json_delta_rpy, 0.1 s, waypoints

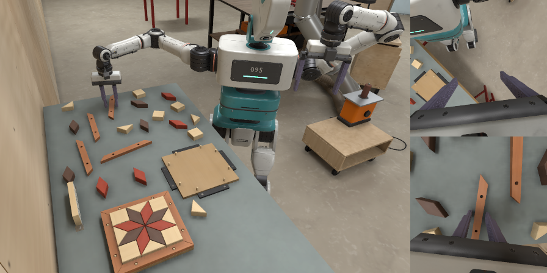R 90 -670 882, -1 0 -100, 30 -95 0, 40. L 316 198 1172, 0 0 -100, 0 100 0, 128. Base. Camera 1266 -131 1657, -79 -5 -62, -9 99 4

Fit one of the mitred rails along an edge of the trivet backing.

{"right": {"position": {"x": -0.1, "y": 0.1, "z": -3.6}, "rotation": {"roll": -0.1, "pitch": 0.0, "yaw": 0.0}}, "left": {"position": {"x": 0.0, "y": 0.0, "z": -0.1}}}
